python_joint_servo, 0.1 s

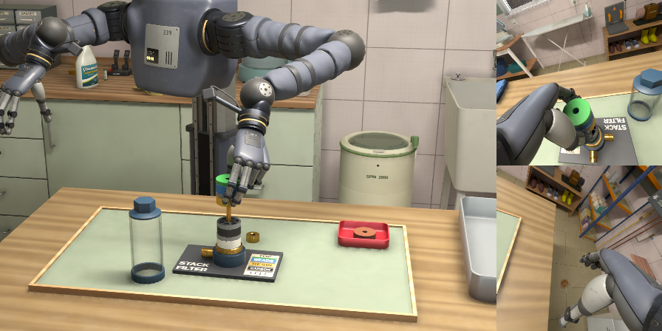R joints 81 15 -72 92 -134 94 -112, 593 8 241, 0 0 -100, 100 0 0, 96, tips 15 -12 123, 21 106 124, 4 106 125, -13 107 122, -28 104 102. L joints 72 90 -83 101 55 -46 80, 529 539 167, 28 -20 -94, -69 -72 -5, 42, tips 15 -17 124, 24 -74 126, 6 -75 125, -10 -42 56, -22 -41 51. Torso joints 749. Base. Camera 1605 1353 693, -77 -55 -33, -58 81 0
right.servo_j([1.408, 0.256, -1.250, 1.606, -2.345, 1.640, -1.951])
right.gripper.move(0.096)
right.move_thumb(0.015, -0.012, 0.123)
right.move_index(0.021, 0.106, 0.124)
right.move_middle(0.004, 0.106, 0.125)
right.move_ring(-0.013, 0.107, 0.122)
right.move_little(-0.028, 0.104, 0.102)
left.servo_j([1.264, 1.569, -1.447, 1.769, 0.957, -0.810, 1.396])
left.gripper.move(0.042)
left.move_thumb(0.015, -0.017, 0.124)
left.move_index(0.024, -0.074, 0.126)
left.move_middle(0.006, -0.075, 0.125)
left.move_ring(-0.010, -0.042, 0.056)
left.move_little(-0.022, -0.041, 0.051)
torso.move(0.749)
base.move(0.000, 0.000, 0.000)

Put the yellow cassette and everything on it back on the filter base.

left.servo_j([1.235, 1.560, -1.466, 1.760, 0.919, -0.773, 1.434])
left.gripper.move(0.027)
left.move_thumb(0.016, -0.039, 0.119)
left.move_index(0.023, -0.064, 0.124)
left.move_middle(0.006, -0.063, 0.122)
left.move_little(-0.021, -0.041, 0.052)
